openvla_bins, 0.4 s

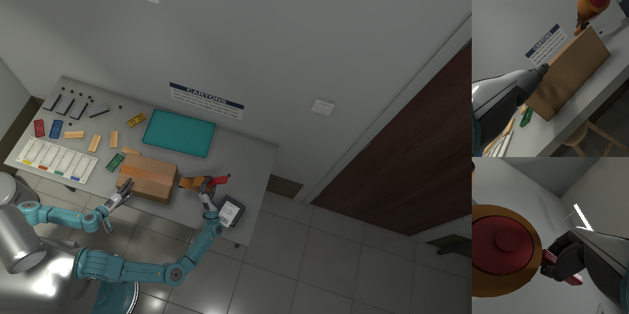R -113 109 1609, 31 -89 33, -57 -45 -69, 16, tips 13 29 124, 22 59 124, 4 62 125. L -557 210 1735, 15 1 99, -46 88 7, 30, tips 56 -104 74, 27 -143 97, 4 -153 102. Base. Camera 1758, 8 -40 -91

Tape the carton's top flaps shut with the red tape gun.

127 137 147 128 128 129 4 129 127 129 128 128 128 128 128 128 128 128 128 128 128 128 39 128 128 128 128 129 128 128 128 128 128 128 128
